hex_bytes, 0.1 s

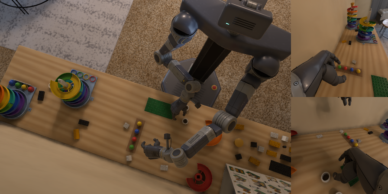R 209 1436 189, 21 89 -40, -90 2 -44, 28, tips 15 17 124, 15 77 126, 6 43 74, -10 40 66, -21 39 60. L 20 1273 33, -9 89 45, 97 -3 25, 27, tips 15 -17 125, 15 -76 126, 6 -43 74, -10 -40 66, -22 -39 60. Base. Camera 2250, 0 98 21, 100 0 0

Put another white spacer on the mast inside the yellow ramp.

84778785C81A8147BFB4A800800800800800800800800800800800800800800800800800800800800800B80800800800800800800800800800800800800800800800800800800
